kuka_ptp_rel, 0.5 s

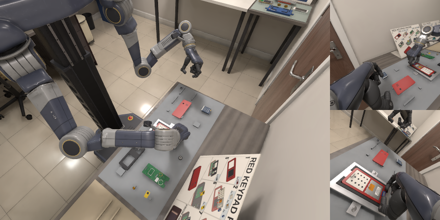R joints 11 49 -55 58 70 -72 -61, 521 18 17, -2 -1 -100, 1 100 -1, 9, tips 18 30 107, 18 64 108, 7 45 63, -10 43 55, -22 42 51. L joints 21 17 31 105 52 -110 -32, 410 296 137, 8 -53 -85, -96 19 -20, 27, tips 16 -18 107, 16 -76 107, 6 -43 74, -10 -41 66, -21 -40 60. Torso joints 615. Base. Camera 685 -276 736, -34 45 -82, 81 58 -2

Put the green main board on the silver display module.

R: PTP_REL {A1 0.96, A2 1.61, A3 -1.37, A4 1.77, A5 1.29, A6 -0.93, A7 1.96}
R: GRIP(8.5)
R: SET_middle({middle_x 0.0, middle_y -1.5, middle_z 11.2})
R: SET_ring({ring_x 0.4, ring_y -3.8, ring_z 9.8})
R: SET_little({little_x 0.1, little_y -2.0, little_z 6.9})
L: GRIP(27.5)
